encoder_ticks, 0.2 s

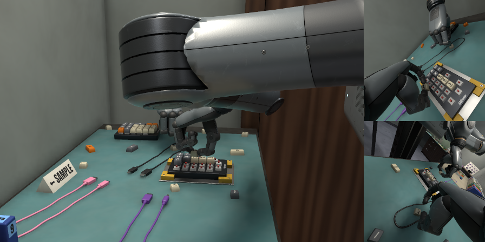R joints 66 68 -70 83 128 -85 -100, 536 -270 33, 0 1 -100, -56 83 1, 9, tips 18 28 107, 25 64 109, 6 44 75, -13 40 67. L joints 80 35 -91 127 38 -86 108, 430 -88 59, 1 0 -100, -99 15 -1, 4, tips 17 -31 107, 25 -59 109, 6 -45 66, -13 -42 58. Torso joints 575. Camera 243 672 348, 26 -93 -26, -96 -27 0
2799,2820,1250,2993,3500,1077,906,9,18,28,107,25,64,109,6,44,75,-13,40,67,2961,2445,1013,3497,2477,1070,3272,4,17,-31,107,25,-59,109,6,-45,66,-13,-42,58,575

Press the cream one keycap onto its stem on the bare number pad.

2799,2820,1250,2993,3500,1077,906,9,18,29,107,25,63,109,6,44,74,-13,40,67,2963,2378,1025,3477,2516,959,3395,0,18,-34,106,25,-56,107,6,-44,66,-13,-42,58,575
